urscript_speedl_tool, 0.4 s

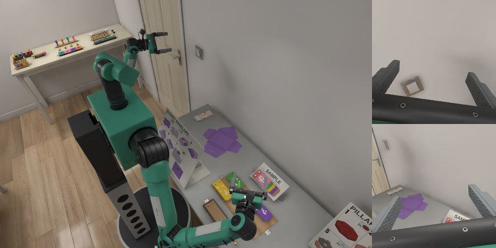R 196 855 512, 30 7 95, 95 -12 -29, 110. L -162 644 1341, 97 7 25, 19 43 -88, 110. Base. Camera 1234, -6 71 70, 100 8 0

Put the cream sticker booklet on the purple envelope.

speedl(in_tool([-0.002, 0.003, 0.006, 0.00, 0.00, 0.00]), a=5) # right
rq_move(0) # right
speedl(in_tool([-0.004, -0.002, 0.007, 0.00, 0.00, 0.00]), a=5) # left
rq_move(0) # left
set_base([0.001, 0.000, 0.000])
